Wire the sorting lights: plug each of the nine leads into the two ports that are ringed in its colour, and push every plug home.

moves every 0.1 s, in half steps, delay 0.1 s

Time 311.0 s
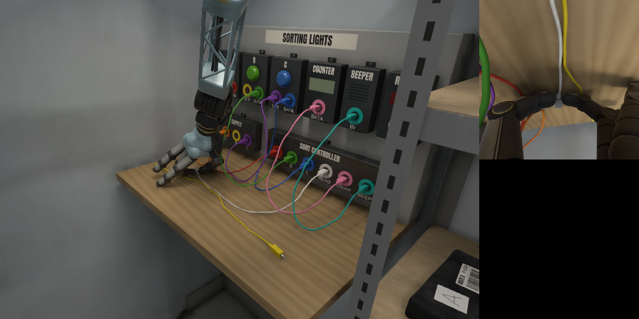C524 R470613470478593531411494456009t500482658i530623659m500515660r470621660e489459377

hold
Ri500499501
Ri500498502
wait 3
R498480498
R491454493
R473428483500500500500i500502498
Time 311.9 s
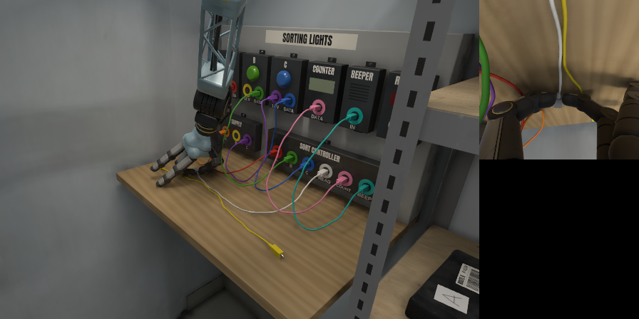C524 R470612470479593531411494456009t500482658i530622660m500515660r470626656e489458377

R459418468498500500500
R450420453496500500500
R449426441494500501500i500500501
R469430431
R495428427498502504500i500499501
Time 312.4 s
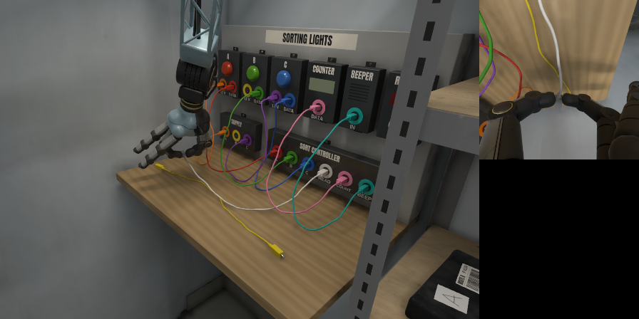C524 R460593461480593530410494456009t500482658i530624658m500515660r470626656e483435373

R525426432498512504500
R548426440500520502500
R563426452500522502500e492444415
R573430457500524502500e494454417
R578434461500524502500e496464419
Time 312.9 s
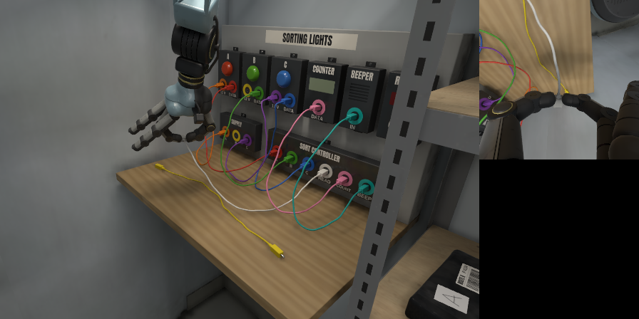C524 R467574445482593531406493467009t500482658i530622659m500515660r470626656e480418354

R582438464502522500500e495470423
R585438468502522500500
R585442468502522500500
R587444468500524500500
R589448469500524500500
